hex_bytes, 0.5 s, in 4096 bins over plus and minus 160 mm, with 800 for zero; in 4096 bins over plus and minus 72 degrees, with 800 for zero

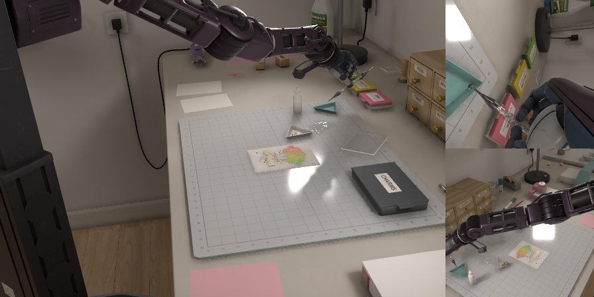R 297 474 1270, 62 76 -16, 19 5 98, 1, tips 15 28 90, 16 48 92, 5 36 59, -8 34 53, -18 34 48. Camera 544, -4 44 90, 100 8 0

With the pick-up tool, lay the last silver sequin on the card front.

81868D720800800800FF7800800800800800800800800800800800800800800800
